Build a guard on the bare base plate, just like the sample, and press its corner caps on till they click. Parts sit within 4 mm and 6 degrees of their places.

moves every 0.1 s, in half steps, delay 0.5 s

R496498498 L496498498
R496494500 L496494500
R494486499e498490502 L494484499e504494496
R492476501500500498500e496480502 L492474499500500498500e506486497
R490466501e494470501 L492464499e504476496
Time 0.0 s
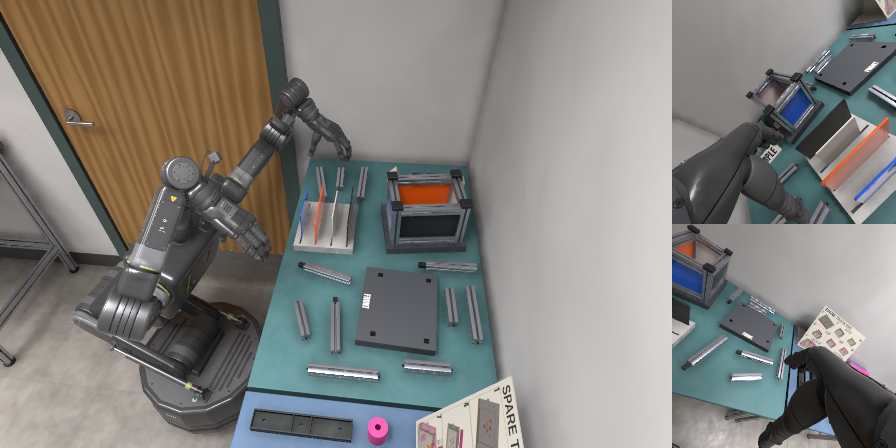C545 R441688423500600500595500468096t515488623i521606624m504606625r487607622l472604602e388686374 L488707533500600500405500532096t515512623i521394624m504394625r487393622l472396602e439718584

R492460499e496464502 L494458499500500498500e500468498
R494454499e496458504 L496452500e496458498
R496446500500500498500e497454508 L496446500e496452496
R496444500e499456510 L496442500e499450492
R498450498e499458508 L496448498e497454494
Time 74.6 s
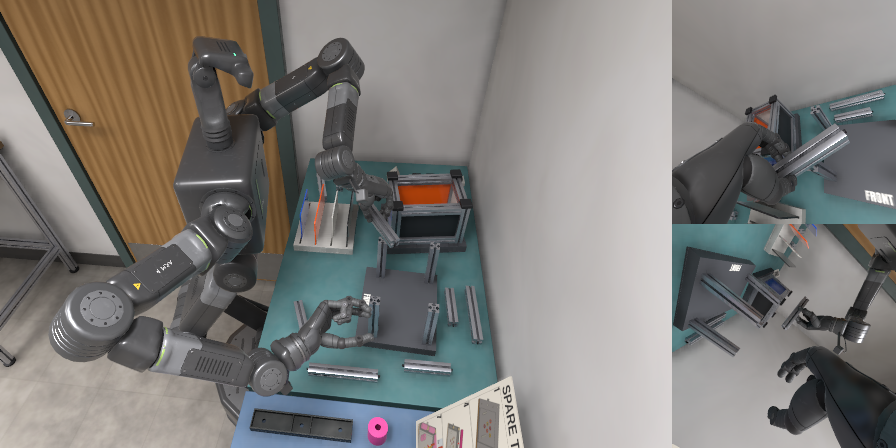C545 R509694371600500502498501600044t515517624i524575625m506576625r490540566l478539559e405639340 L521699449500600500404500471019t515472624i524438626m506438625r490458556l478458551e503631518

L504534502e509552507
Re498504498
hold
L500500502
hold
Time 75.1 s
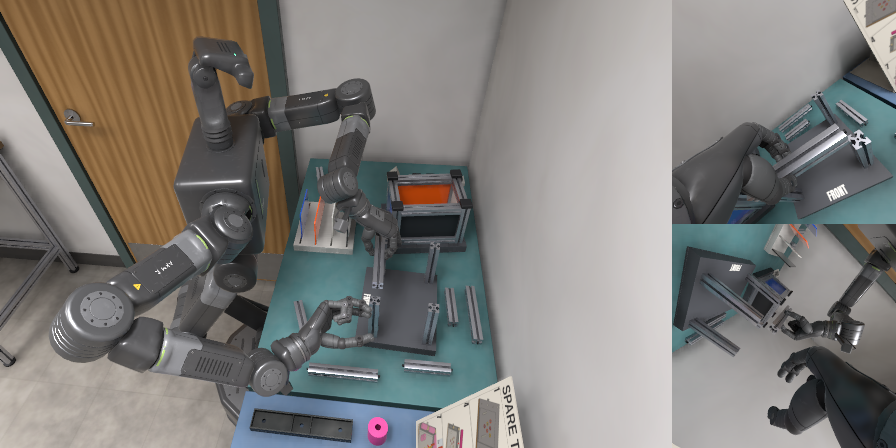C545 R510694371600500502498501600044t515517624i524575625m506576625r490540566l478539559e404639341 L522711431500600499401500517019t515472624i524438626m506438625r490458556l478458551e510655515

hold
hold
L502498504
hold
L500498504
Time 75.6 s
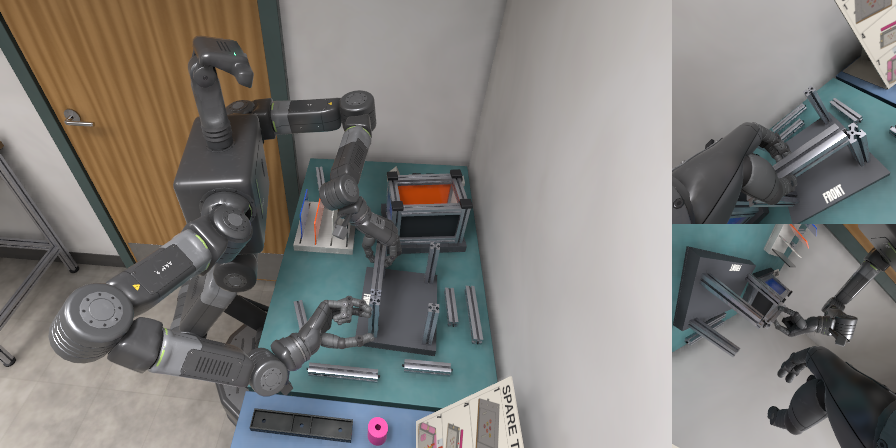C545 R509694371600500502498501600044t515517624i524575625m506576625r490540566l478539559e404640340 L522714431500600498402500517019t515472624i524438626m506438625r490458556l478458551e510658515

hold
hold
L502504502498502498500
L502510502496504496500e502518498
L500510502498502496500e502520502
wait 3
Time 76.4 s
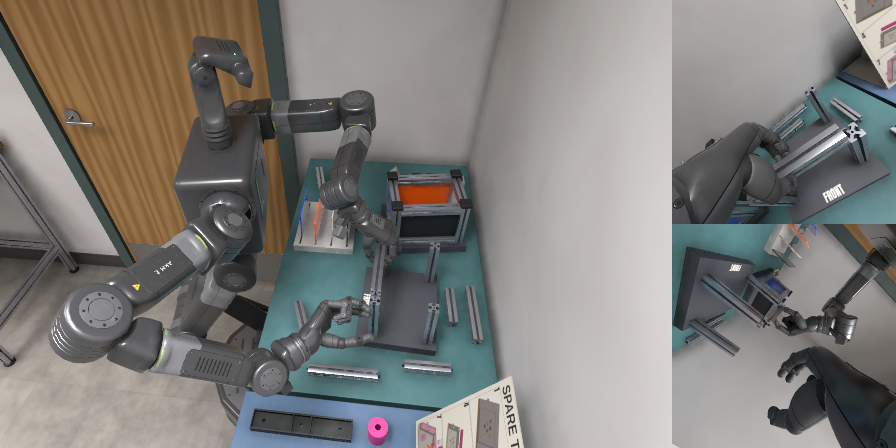C545 R509694371600500502498501600044t515517624i524575625m506576625r490540566l478539559e404640340 L522714431500600498402501518019t515472624i524438626m506438625r490458556l478458551e510658516

hold
L502500502498500500500e500510498
L502504502e502524502
L502508502e502526502
L502510502e500526496
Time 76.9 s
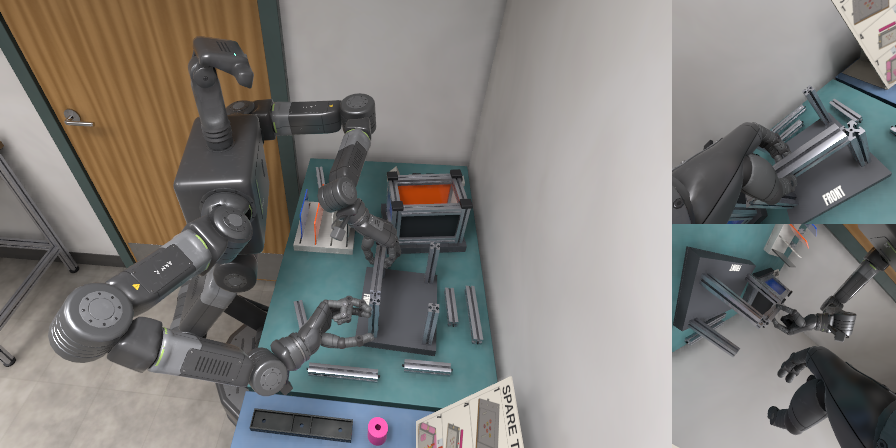C545 R509694371600500502498501600044t515517624i524575625m506576625r490540566l478539559e404640341 L522716431502600497402503519019t515472624i524438626m506438625r490458556l478458551e511661516

L502508502
L500510502
hold
hold
hold
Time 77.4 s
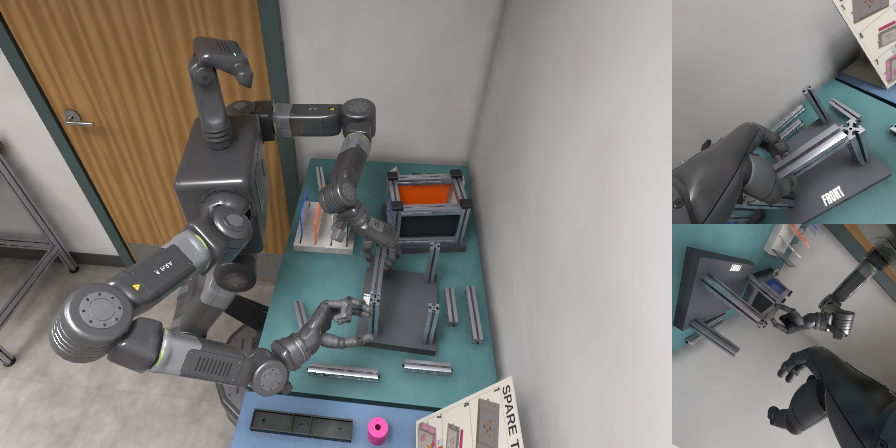C545 R509694371600500502498501600044t515517624i524575625m506576625r490540566l478539559e404640340 L522717431502600496402503518019t515472624i524438626m506438625r490458556l478458551e511665516

L500518502
L502538502498502498500e498544498
L502558504e496568500
L502566504e492580499
L500576502e488578499
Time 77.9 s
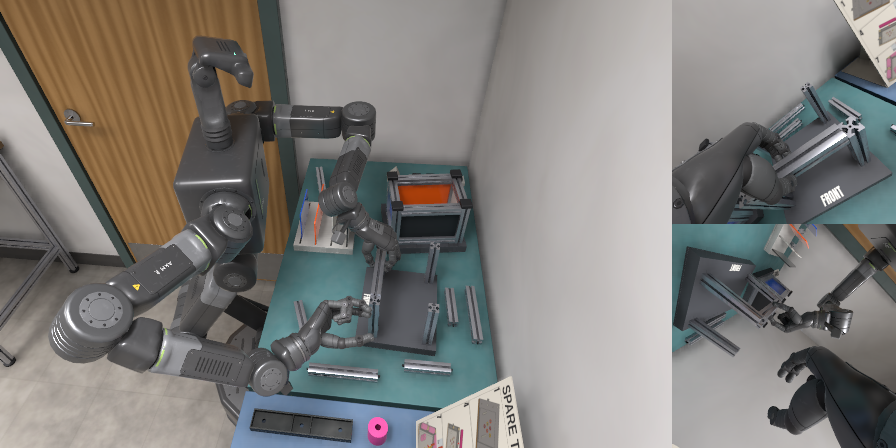C545 R509694371600500502498501600044t515517624i524575625m506576625r490540566l478539559e404640340 L522719431502600496402503519019t515472624i524438626m506438625r490458556l478458551e511667516

L500578502e484580499
L500576502e480578500
L502568502e478574500
L500552502e478562500
L500538502e484542499
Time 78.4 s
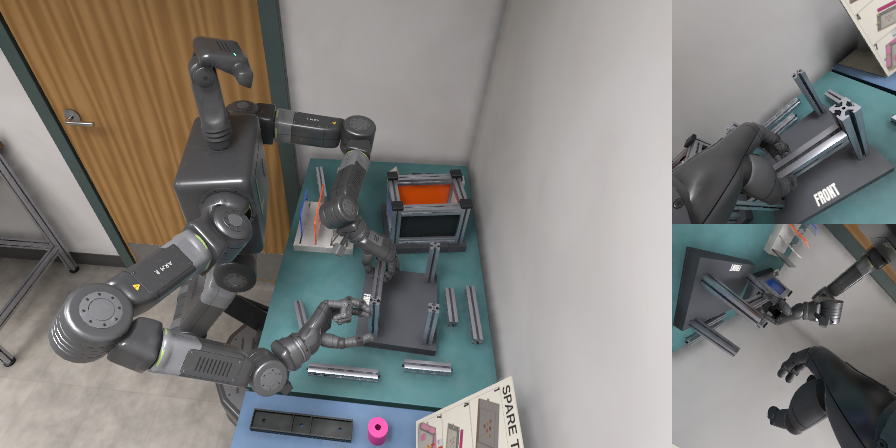C545 R509694371600500502498501600044t515517624i524575625m506576625r490540566l478539559e404640340 L522736431503600496402504519019t515472624i524438626m506438625r490458556l478458551e509682517

L500524502
L502516502
L502510502
L502506502
hold
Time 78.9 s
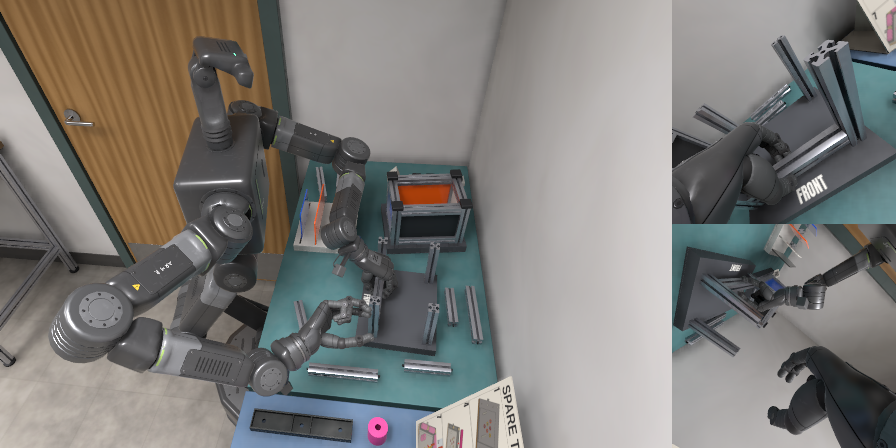C545 R509694371600500502498501600044t515517624i524575625m506576625r490540566l478539559e404640341 L522750431503600496402504519019t515472624i524438626m506438625r490458556l478458551e505699518

hold
Lt500490498i499506499m500505498
L500498502t500501500i500501500m500501500
L500496502i500499500m500499500
L500492502t500501500i500498500m500498500
L502468502t500501500i500497500m500498500
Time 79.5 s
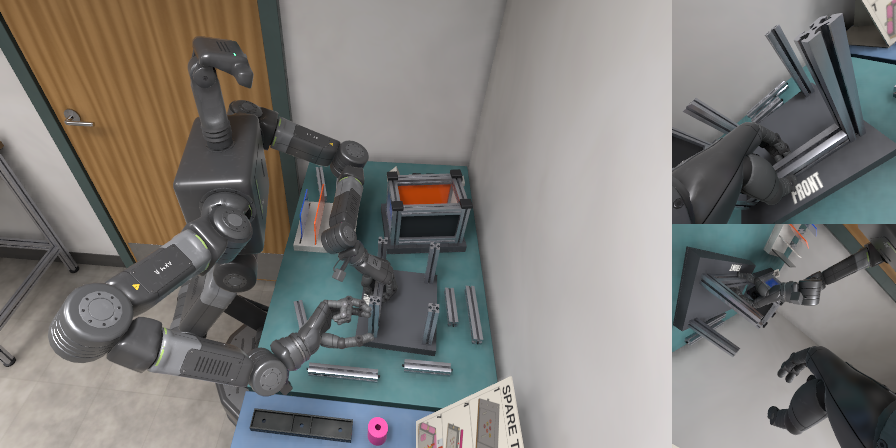C545 R509694371600500502498501600044t515517624i524575625m506576625r490540566l478539559e404640340 L522752431503600496402504519019t515472624i524437626m506438625r490458556l478458551e504700518

L502436502t500502500i500497500m500497500
L502404502t500508499i500491499m500491499r500500503l500501501
L500382502t500509500i500490500m500489500r500501504l501502505
L502368502t500506500i500492500r500503504l500501504e527390488
L501368506m500496500r500501505l500501503e525360492
L500368522r500501505l500500502e517352516
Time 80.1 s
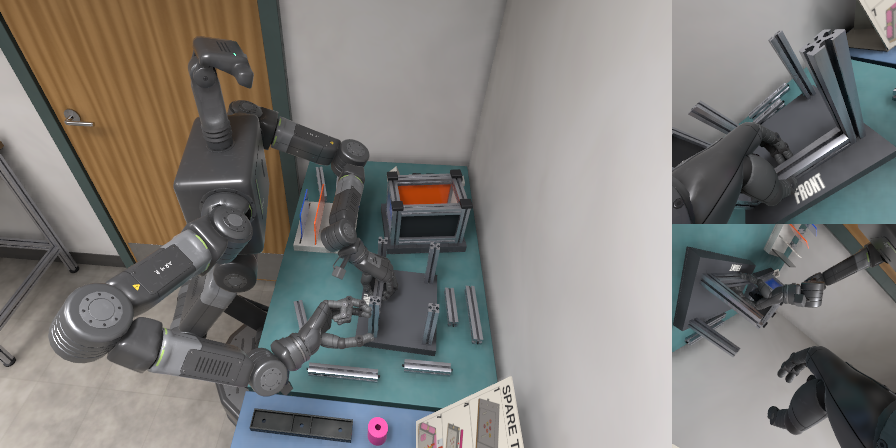C545 R509694371600500502498501600044t515517624i524575625m506576625r490540566l478539559e404640340 L522746431503600496402504519025t515475625i524434626m506435626r490458556l478458551e505697518

L498374544500500502500e505370537
L498380566l500500502
L497386580r500500502
L496396588l500500502
L498398594e476438586
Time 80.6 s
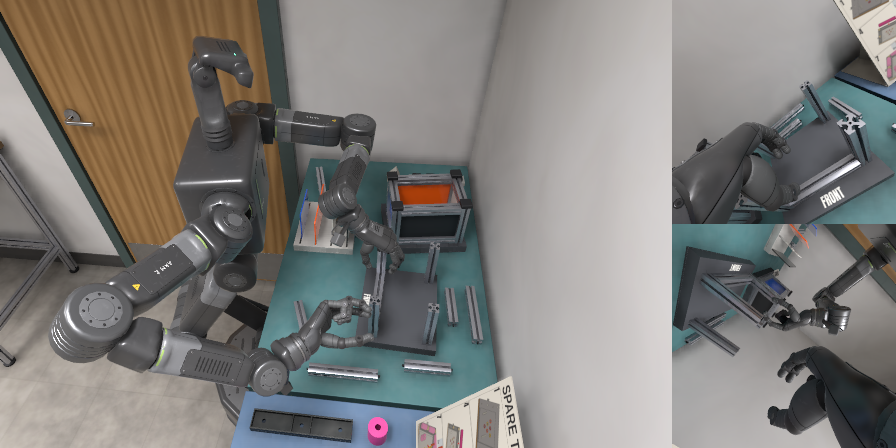C545 R510694371600500502498501600044t515517624i524575625m506576625r490540566l478539559e404640340 L522711433504600496402505519044t515483624i524424626m506424625r490460564l478460556e511669518

L498402596e466432589
L498406596e460440589
L498418588l501501501
L499436574
L500462544
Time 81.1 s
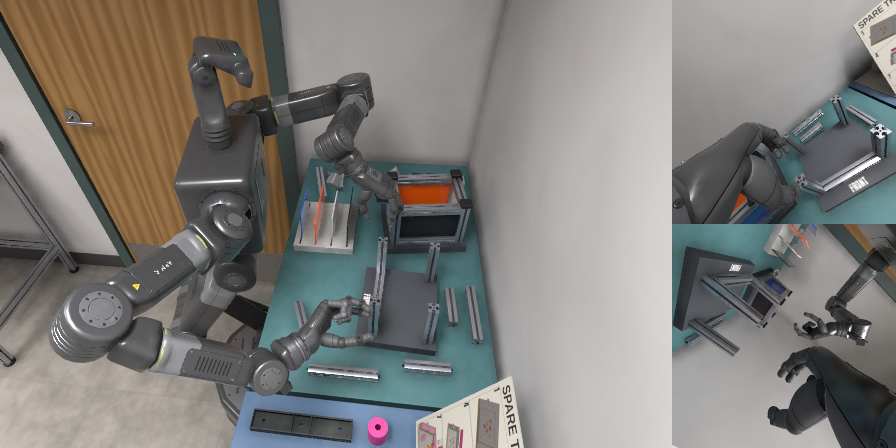C545 R509694371600500502498501600044t515517624i524575625m506576625r490540566l478539559e404640340 L521686452503600495402504519044t515483624i524424626m506424625r490460566l478460559e508649537

L503486516
hold
hold
hold
B500500496
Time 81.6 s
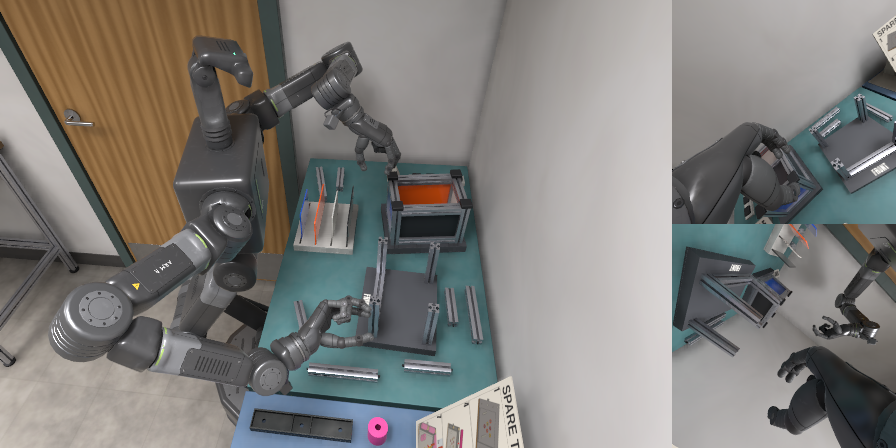C545 R509694371600500502498502600044t515517624i524575625m506576625r490540566l478539559e404640340 L520668471503600495402504519044t515483624i524424626m506424625r490460566l479461560e499640555

B500500484
B500500467
B500500451
B499501439
B499501432
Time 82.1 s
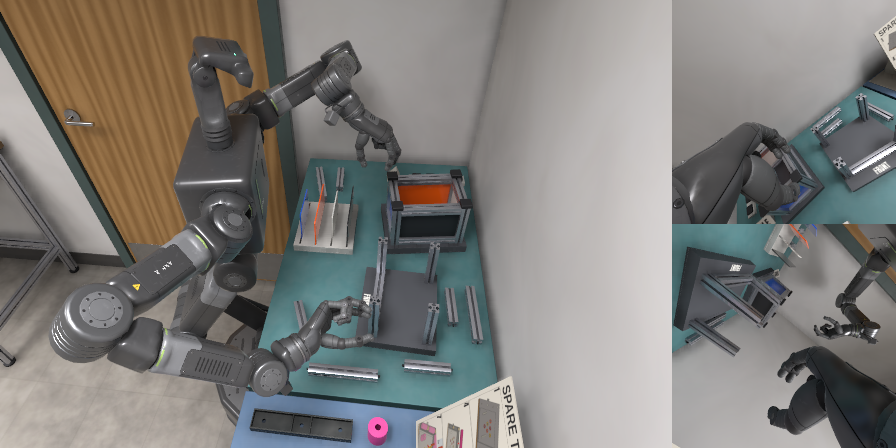C545 R509694371600500502498501600044t515517624i524575625m506576625r490540566l478539559e404640340 L520668471503600496402504519044t515483624i524424626m506424625r490460566l479461560e500640555

B500501429
B500500432
B500500440
B500500452
B500500469
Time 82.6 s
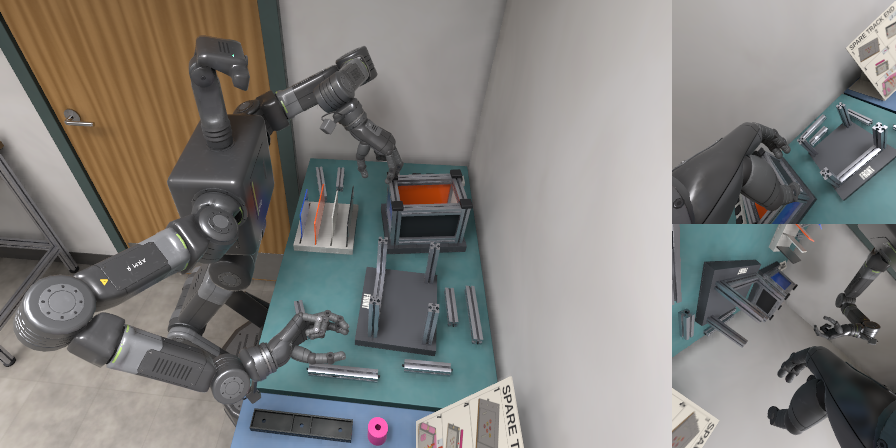C545 R488694357598500481519501598044t515517624i524575625m506576625r490540566l478539559e382640347 L519668452502600495408504539044t515483624i524424626m506424625r490460566l479461560e514640541

B499500486
hold
hold
hold
hold
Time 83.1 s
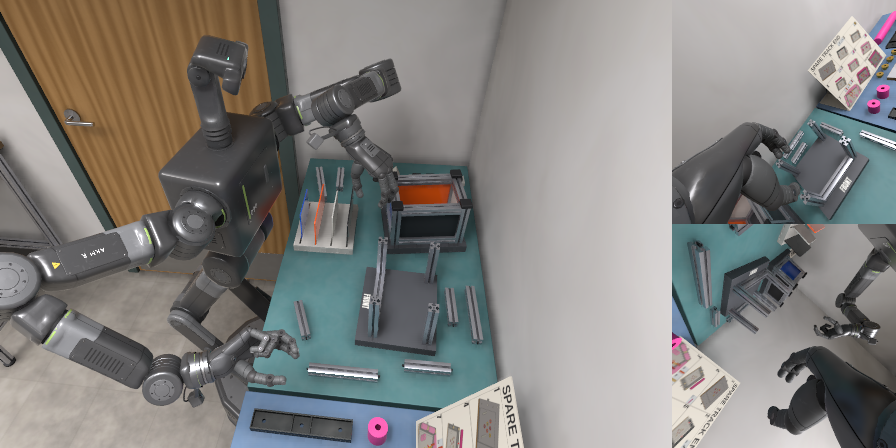C545 R468694348594500465535501594044t515517624i524575625m506576625r490540566l478539559e359640359 L515668437501600495416504554044t515483624i524424626m506424625r490460566l479461560e527640524

hold
hold
L522520498502496502500t500497500i500504500m500503500
L543542492502492504500t500495500i500505500m500505500
L566564486504488504500t500499500i500502500m500501500
L578576485504484504500t500494499i499504499m500502499r500500499l500500499
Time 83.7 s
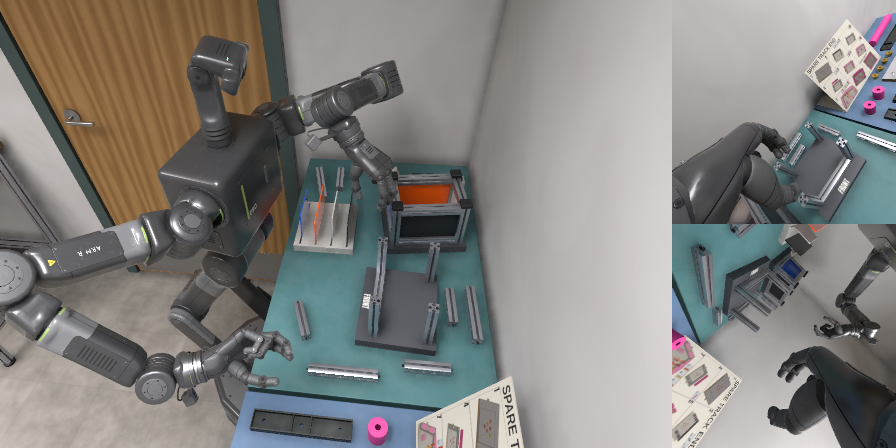C545 R468694349594500465535501593044t515517624i524575625m506576625r490540566l478539559e358640359 L515668437501600495416504554044t515483624i524424626m506424625r490460566l479461560e527640523

L584586481505482507500t500499500i500501500m500502500l500499500
L586590481505480508500t500495499i500504499
L586592481503480508500t501489498i500506499m500506499r500500498l500500498
L586592481503480506500t500500501i500499500m500500501r500500501l500501500
L586594481503478506500t500503501m500499501r500500501
